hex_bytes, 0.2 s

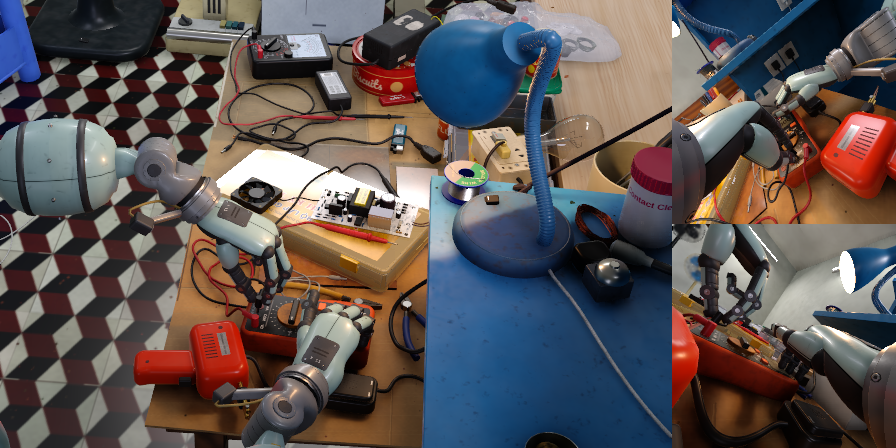R 66 994 997, 31 69 65, 34 -72 61, 0, tips 64 91 86, 23 60 117, 5 64 124, -12 59 118. L -45 959 1050, 20 98 -5, -95 21 22, 5, tips 18 -37 125, 22 -57 126, 3 -56 125, -10 -40 66. Camera 1029, 4 62 78, 100 -6 0

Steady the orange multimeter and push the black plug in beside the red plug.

800800800800800800FFA80080080080080080080080080080080080081880B7F78478137FFFFF800800800800800800800800800800800800
